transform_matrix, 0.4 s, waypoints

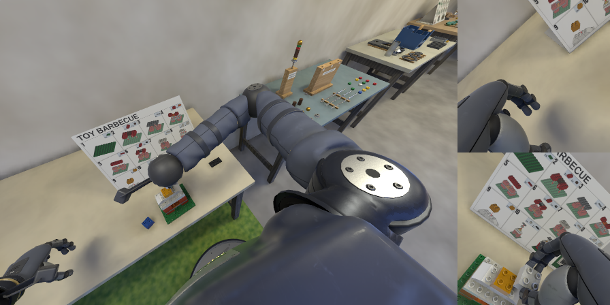R 434 -15 172, 0 0 -100, 100 4 0, 26, tips 15 26 124, 23 66 125, 6 66 125, -10 42 56, -22 42 51. L 400 320 122, 0 0 -100, -100 6 0, 50, tips 15 -14 124, 24 -79 125, 6 -79 125, -10 -41 66, -21 -39 59. Base. Head -37 53. Camera 110 -43 662, 48 -36 -80, -60 -80 0
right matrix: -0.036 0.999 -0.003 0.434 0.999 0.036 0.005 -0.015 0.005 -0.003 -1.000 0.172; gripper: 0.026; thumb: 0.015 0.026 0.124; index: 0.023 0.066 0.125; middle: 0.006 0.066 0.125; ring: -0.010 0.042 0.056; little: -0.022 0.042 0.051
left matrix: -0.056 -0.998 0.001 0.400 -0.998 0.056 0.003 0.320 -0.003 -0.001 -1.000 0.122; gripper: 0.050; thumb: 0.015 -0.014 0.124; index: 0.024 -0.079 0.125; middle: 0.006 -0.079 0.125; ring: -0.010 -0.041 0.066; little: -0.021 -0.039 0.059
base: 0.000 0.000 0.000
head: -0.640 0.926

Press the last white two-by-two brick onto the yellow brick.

right matrix: -0.010 1.000 -0.003 0.429 1.000 0.010 0.003 0.008 0.003 -0.003 -1.000 0.165; gripper: 0.011; thumb: 0.018 0.054 0.114; index: 0.021 0.052 0.121; middle: 0.006 0.052 0.119; little: -0.021 0.042 0.052
left matrix: -0.056 -0.998 0.001 0.399 -0.998 0.056 0.002 0.320 -0.002 -0.001 -1.000 0.122; thumb: 0.015 -0.015 0.124; ring: -0.010 -0.041 0.065
head: -0.638 0.925
